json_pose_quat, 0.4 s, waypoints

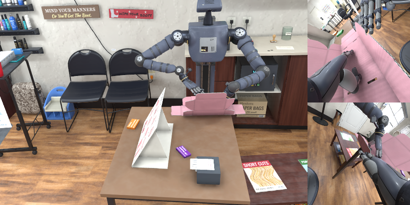R 304 -105 811, 9 10 -99, 64 76 14, 30, tips 56 104 75, 26 143 97, 4 154 102, -18 144 99, -39 119 90. L 488 42 787, 1 0 -100, -8 100 0, 89, tips 23 -46 80, 26 -144 97, 4 -157 98, -18 -145 96, -40 -123 85. Base. Camera 2164 -157 1828, -86 -12 -49, -10 99 -6
{"right": {"position": [0.304, -0.105, 0.811], "rotation": [0.025, 0.341, 0.938, 0.064], "gripper": 0.030, "thumb": [0.056, 0.104, 0.075], "index": [0.026, 0.143, 0.097], "middle": [0.004, 0.154, 0.102], "ring": [-0.018, 0.144, 0.099], "little": [-0.039, 0.119, 0.090]}, "left": {"position": [0.488, 0.042, 0.787], "rotation": [0.007, -0.038, 0.999, 0.001], "gripper": 0.089, "thumb": [0.023, -0.046, 0.080], "index": [0.026, -0.144, 0.097], "middle": [0.004, -0.157, 0.098], "ring": [-0.018, -0.145, 0.096], "little": [-0.040, -0.123, 0.085]}, "base": [0.000, 0.000, 0.000]}

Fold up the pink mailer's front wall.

{"right": {"position": [0.352, -0.105, 0.825], "rotation": [0.017, 0.341, 0.939, 0.036], "thumb": [0.057, 0.103, 0.075], "index": [0.026, 0.142, 0.098], "middle": [0.004, 0.153, 0.102], "ring": [-0.019, 0.147, 0.096], "little": [-0.041, 0.124, 0.081]}, "left": {"position": [0.486, 0.045, 0.777], "rotation": [0.002, -0.036, 0.999, 0.020], "gripper": 0.076, "thumb": [0.023, -0.045, 0.080], "index": [0.027, -0.148, 0.090], "middle": [0.007, -0.148, 0.108], "ring": [-0.017, -0.145, 0.096]}}
